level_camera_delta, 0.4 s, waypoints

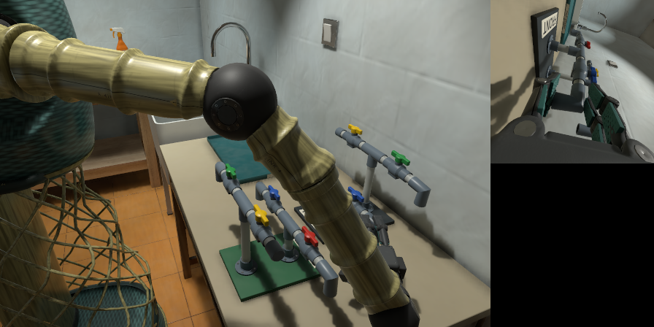R 288 554 659, 11 -3 99, 1 -100 -3, 53. Base. Camera 653, -1 48 88, 100 2 0

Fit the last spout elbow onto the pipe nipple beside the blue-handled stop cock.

R500503500504499502533 B500500500
